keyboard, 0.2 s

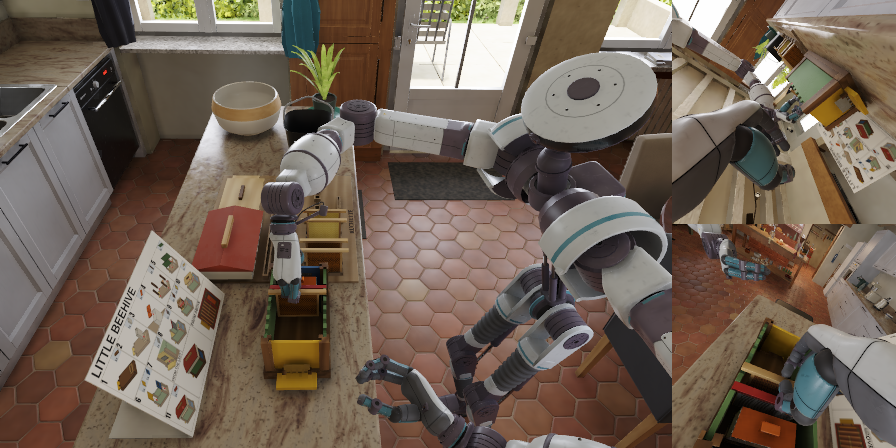R -89 878 723, 8 100 1, -8 2 -100, 0, tips 24 42 133, 27 69 136, 9 56 79. L 76 833 440, -97 -24 -1, -1 7 -100, 26, tips 21 -35 153, 29 -81 154, 6 -81 155. Base. Camera 1986, 1 66 75, 100 -2 0

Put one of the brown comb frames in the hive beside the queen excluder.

R> f1
